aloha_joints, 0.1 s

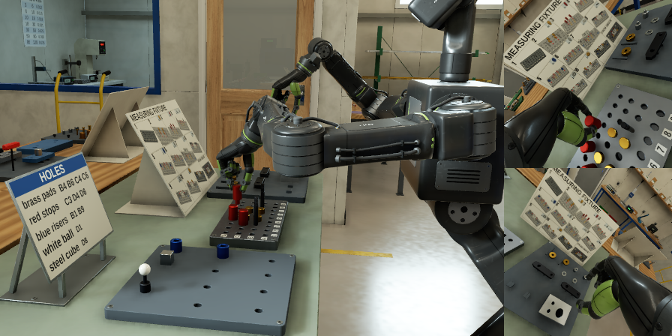R joints 51 74 -13 110 79 -96 19, 432 -405 222, 0 0 -100, 100 9 0, 28, tips 15 17 124, 15 76 125, 6 44 75, -10 40 66, -21 39 60. L joints 84 22 -83 100 57 -72 52, 511 -23 73, 0 0 -100, -88 47 1, 9, tips 15 -30 124, 15 -62 125, 6 -45 63, -10 -43 56, -22 -42 51. Torso joints 409. Base. Camera 296 1172 399, 14 -96 -22, -99 -15 2
[1.467, 0.389, -1.443, 1.745, 0.994, -1.258, 0.915, 0.09, 0.015, -0.030, 0.124, 0.015, -0.062, 0.125, 0.006, -0.045, 0.063, -0.010, -0.043, 0.056, -0.022, -0.042, 0.051, 0.896, 1.285, -0.220, 1.919, 1.372, -1.675, 0.335, 0.29, 0.015, 0.017, 0.124, 0.015, 0.076, 0.125, 0.006, 0.044, 0.075, -0.010, 0.040, 0.066, -0.021, 0.039, 0.060, 0.409, 0.000, 0.000, 0.000]

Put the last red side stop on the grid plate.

[1.442, 0.382, -1.456, 1.742, 0.959, -1.240, 0.928, 0.00, 0.016, -0.046, 0.119, 0.018, -0.047, 0.120, 0.006, -0.045, 0.063, -0.010, -0.044, 0.055, -0.021, -0.041, 0.051, 0.895, 1.286, -0.219, 1.920, 1.373, -1.675, 0.336, 0.30, 0.015, 0.017, 0.125, 0.015, 0.076, 0.125, 0.006, 0.044, 0.075, -0.010, 0.040, 0.065, -0.021, 0.039, 0.060, 0.409, 0.000, 0.000, 0.000]
